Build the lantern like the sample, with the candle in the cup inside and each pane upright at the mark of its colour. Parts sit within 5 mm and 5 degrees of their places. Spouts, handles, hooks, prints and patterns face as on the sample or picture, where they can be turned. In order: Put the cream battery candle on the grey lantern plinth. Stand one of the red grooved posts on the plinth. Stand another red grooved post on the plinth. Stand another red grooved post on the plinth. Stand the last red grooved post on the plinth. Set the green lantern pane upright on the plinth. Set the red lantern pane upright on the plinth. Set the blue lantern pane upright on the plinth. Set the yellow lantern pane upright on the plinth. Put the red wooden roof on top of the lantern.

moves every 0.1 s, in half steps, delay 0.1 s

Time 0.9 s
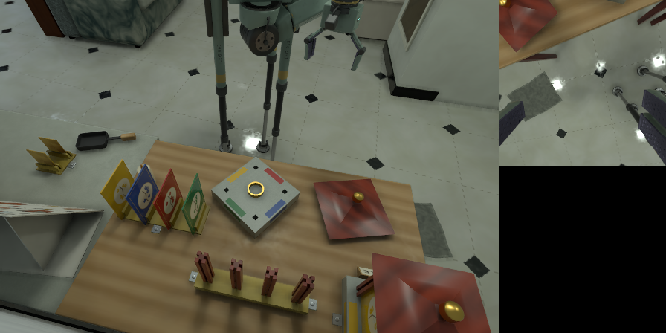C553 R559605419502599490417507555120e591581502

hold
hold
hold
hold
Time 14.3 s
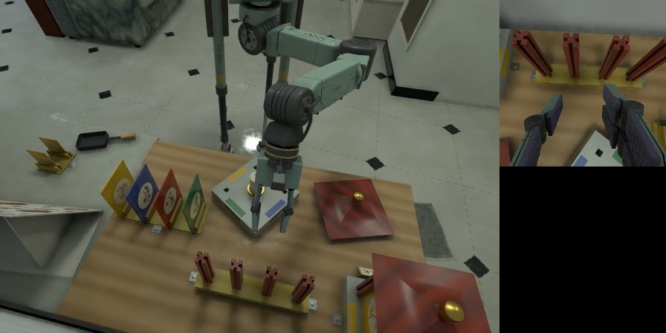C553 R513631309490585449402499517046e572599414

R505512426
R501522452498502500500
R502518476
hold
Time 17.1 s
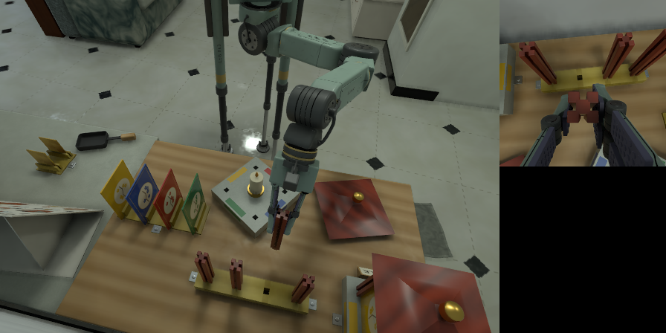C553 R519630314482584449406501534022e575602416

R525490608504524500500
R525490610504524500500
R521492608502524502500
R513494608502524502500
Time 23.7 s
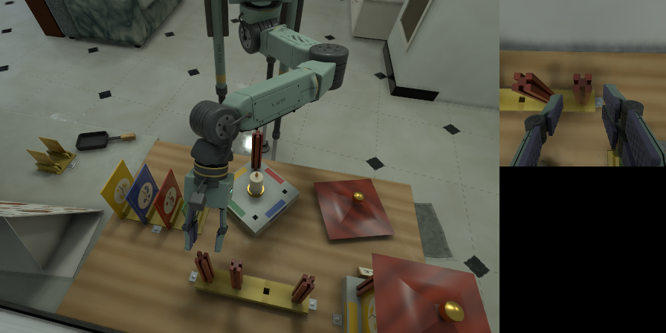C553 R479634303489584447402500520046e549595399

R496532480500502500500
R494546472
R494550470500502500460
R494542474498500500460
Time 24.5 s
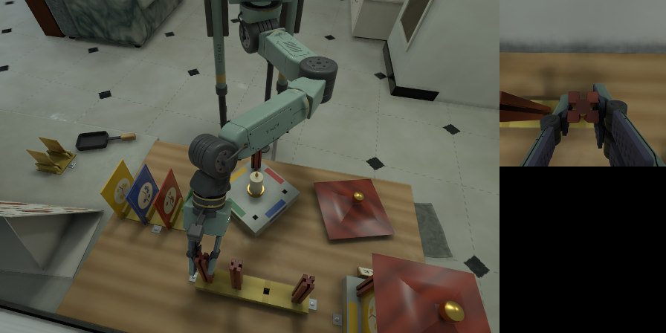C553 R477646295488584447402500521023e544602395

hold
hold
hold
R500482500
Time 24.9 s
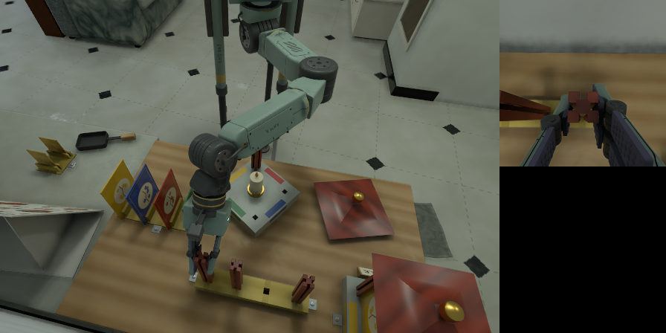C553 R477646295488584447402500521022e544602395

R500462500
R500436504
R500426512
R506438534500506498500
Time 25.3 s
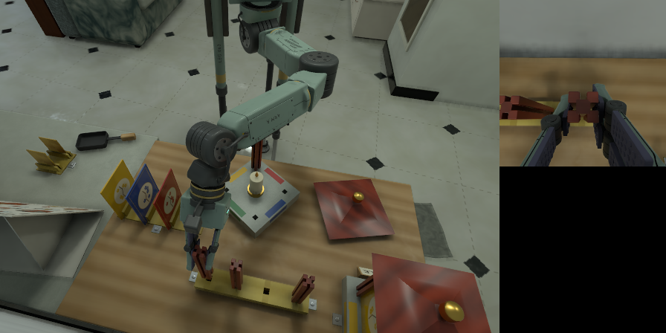C553 R477637295488584447402500521022e543598396

R509458558500512500500
R513474580500520500500
R513484594500528500500
R515490604502534500500
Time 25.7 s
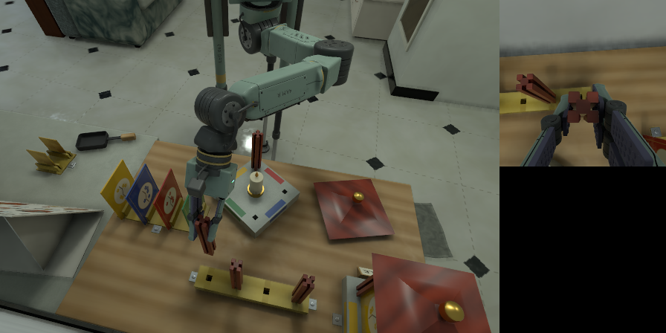C553 R479629309484584448405501531022e552593401

R515496606502536502500
R515500606502534502500e573524549
R513502606502534500500
R513504606502534500500
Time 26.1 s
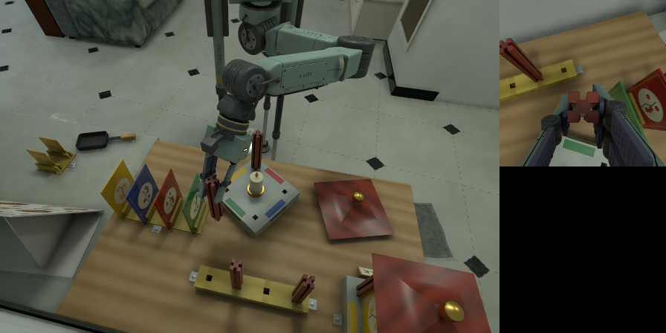C553 R482628328472583452414501551022e569595412

R515508606502534500500
R513518596502528500500
R511528584502520500500
R507538554502512500500
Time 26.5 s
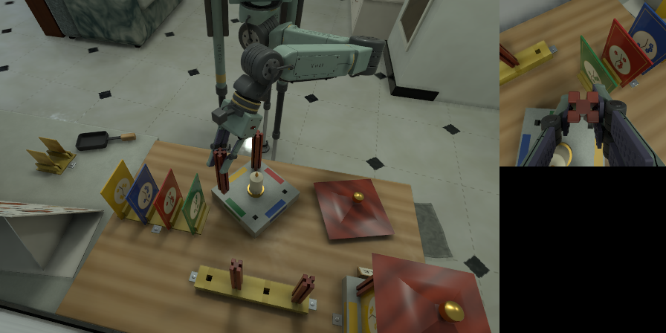C553 R484630352462584460429501570022e580600423

R502538524
R500526508
hold
hold
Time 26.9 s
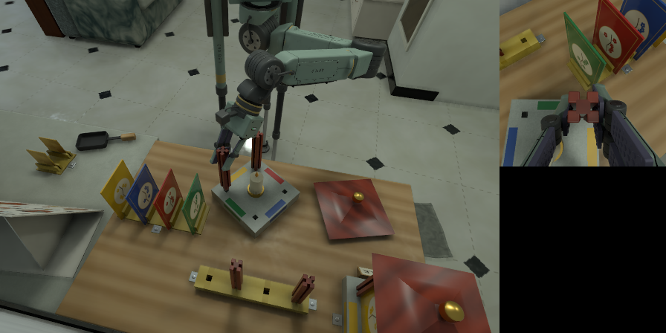C553 R485636357461584462431500573022e584605427

hold
R502502500502500500500
R502506500
R500512500
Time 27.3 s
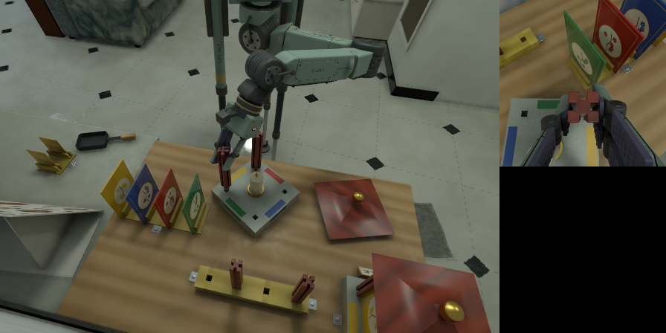C553 R485637357461584463431500573022e584605427

R500518500
R500522500
R500524500
R500526500
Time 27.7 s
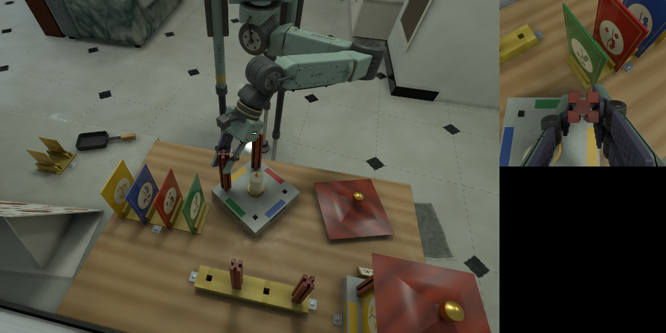C553 R485640357460584463431500573022e584606427

R500526500
R498526500
R498526500
hold
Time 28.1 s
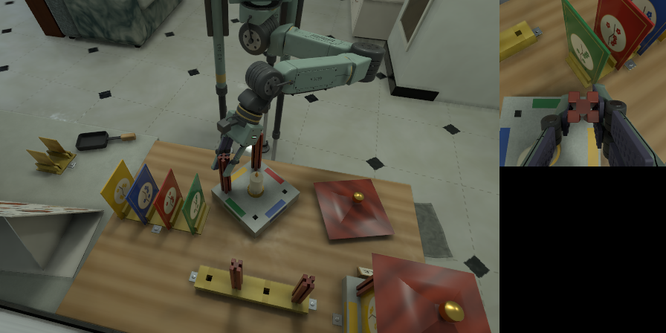C553 R485643357460584463431500573022e585608428

R498528498
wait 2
R500516500
R500508500502498500519
R500504500
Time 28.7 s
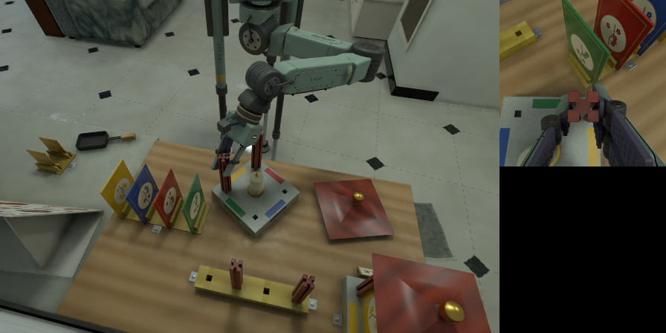C553 R485643357460584463431500573022e585608428

hold
hold
hold
hold
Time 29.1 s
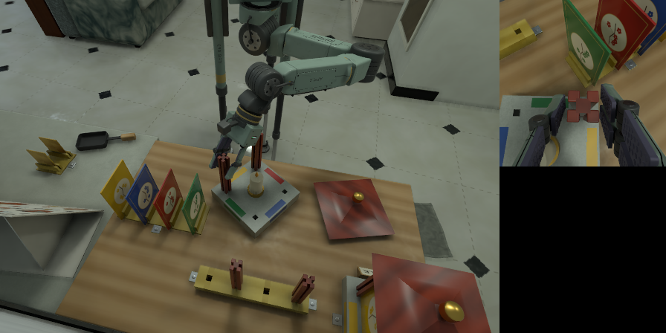C553 R485644357460584463431499572041e585608428

hold
hold
R500480500
R500456500
R500428500
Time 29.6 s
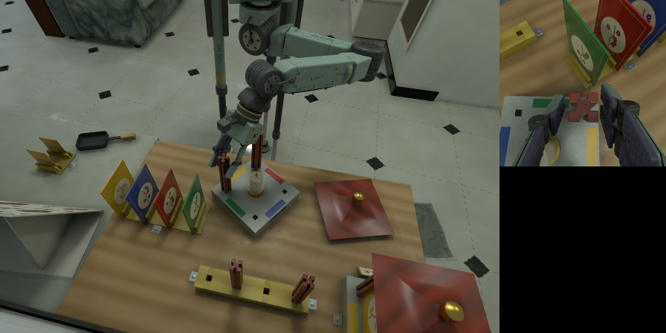C553 R485641357461584463431499572041e585608428

R500412498500500500505
R504418486
R506438472500498500500
R509462444500490500500
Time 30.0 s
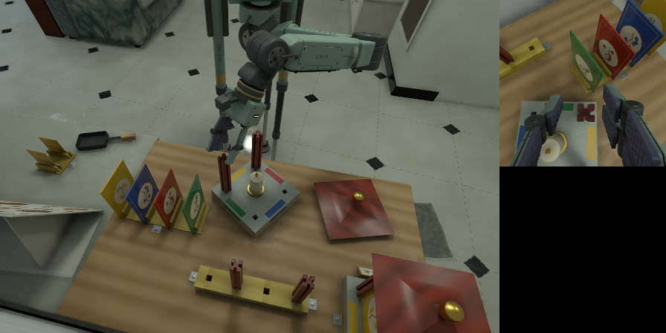C553 R486624355461584463430499572046e583599427

R515476418498478500500
R519488400498470500500e468484466
R521496394498466500500
R521500390498464500500
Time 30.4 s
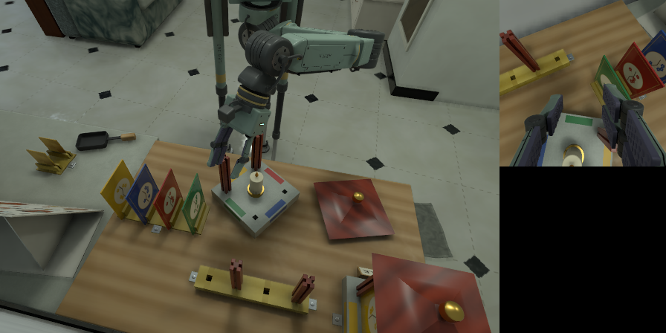C553 R489619338467584457420499560046e577594421

R521506392498464500500
R523514394496464500500
R523526396496464500500
R519546406496466500500
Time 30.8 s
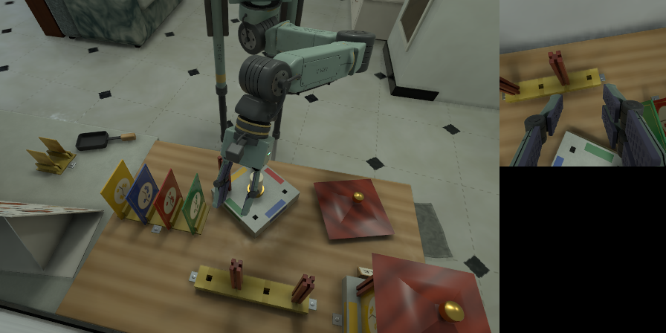C553 R494621315479584449407499537046e568591412

R513562420496470500500
R507560446498482498500
R504546468
R500524484
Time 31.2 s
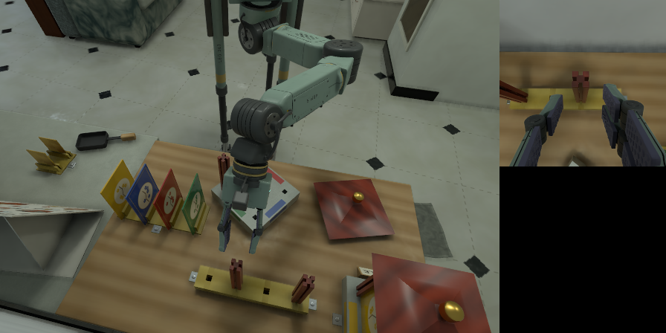C553 R497632300489583446402500521046e559595405

hold
R498502500
hold
hold
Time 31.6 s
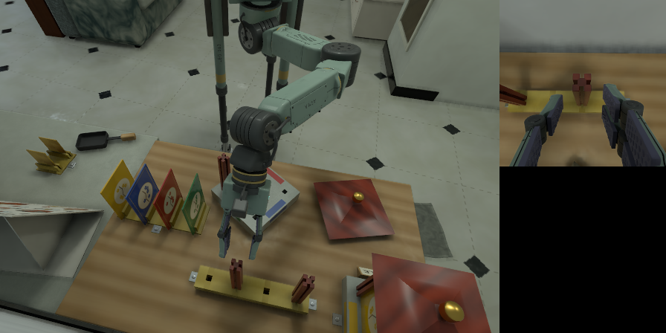C553 R497634299489583445402500521046e558596404

hold
R500516490
R498532480
R494546470
R494548466498500500460
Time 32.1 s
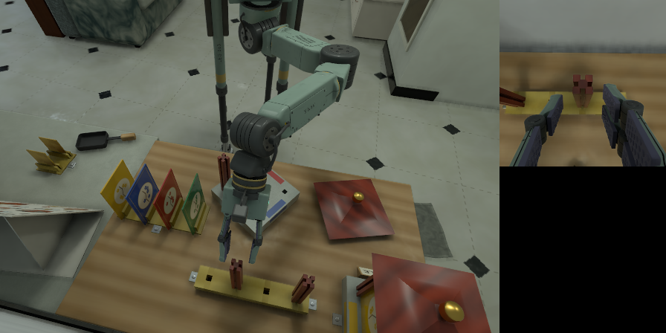C553 R496637297489583446402500521046e557598403

R494542472498500502460
R496530480498500500460
R498516492500500500461
hold
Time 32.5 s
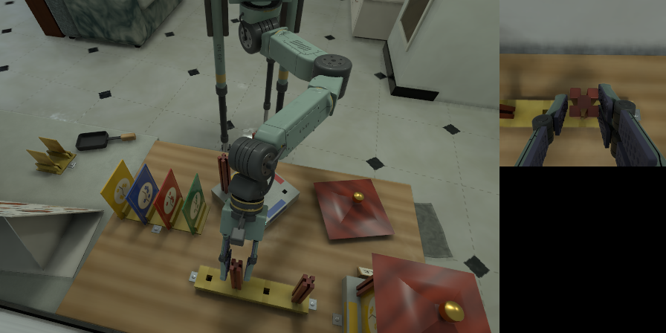C553 R495646291488583445402500521031e553603400

R502498500
hold
hold
hold
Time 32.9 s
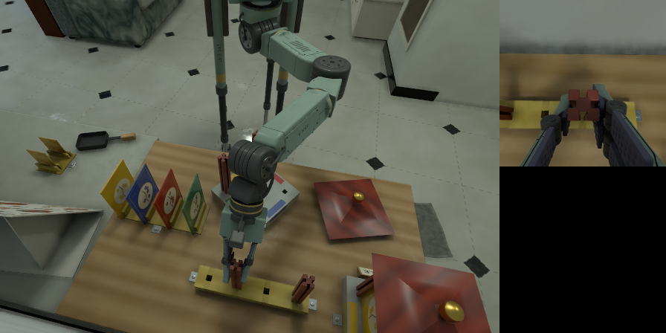C553 R495647291488583445402500521022e553603399

hold
R500480500
R500458500
R500434504
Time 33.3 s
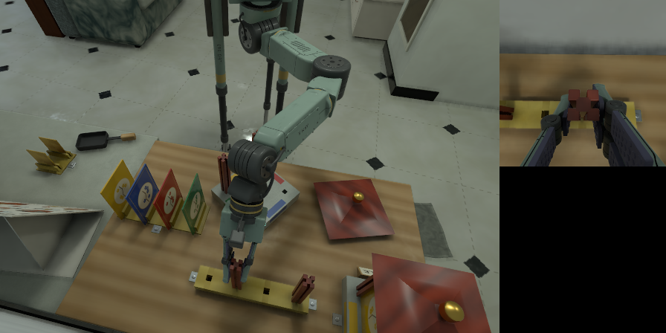C553 R495645291488583445402500521022e553603400

R502428512500502500500
R508438532500510500500
R517460552500518500500
R521476568500528500500
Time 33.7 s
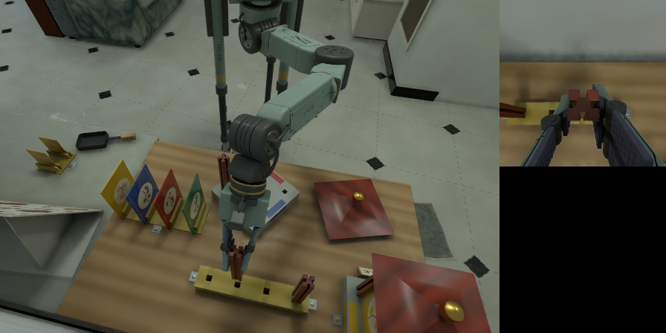C553 R496632294487583445403500524022e554596402

R521486580500536500500
R523494586502538500500
R525498588502540500500
R523502588502540500500
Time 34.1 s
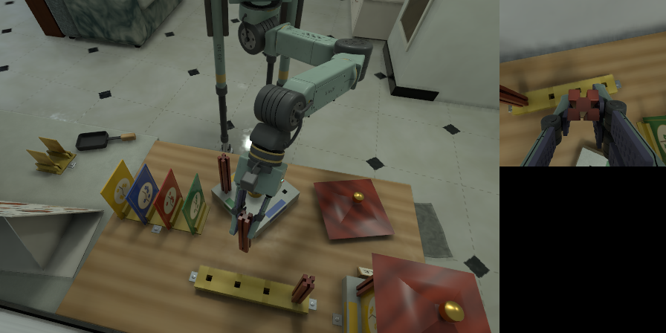C553 R500628310475582449411501545022e569597412

R523508586502540500500e555540549
R521516580502534502500
R519528572502528502500
R513538548502516500500
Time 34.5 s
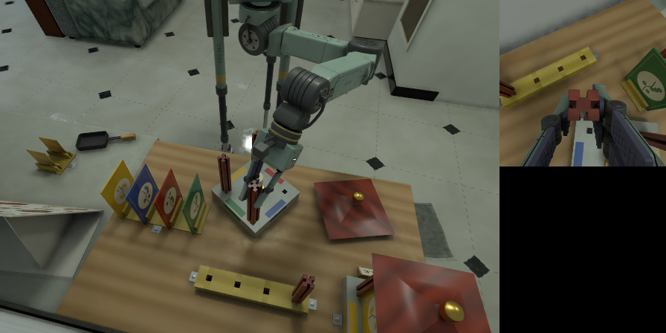C553 R505629328462583458426501567022e581604423

R506542524
R500528508502502500500
hold
R500502500
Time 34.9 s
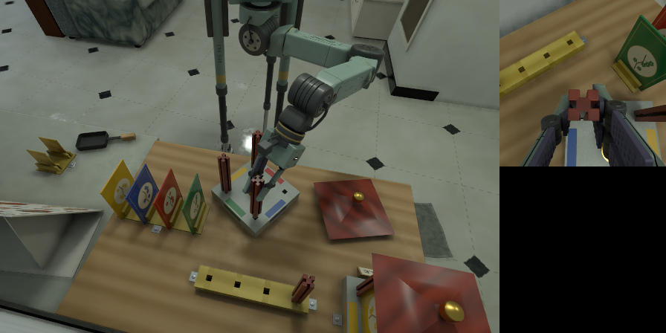C553 R506636335459583462431500573022e585609428

hold
hold
hold
R502500500
R504504500
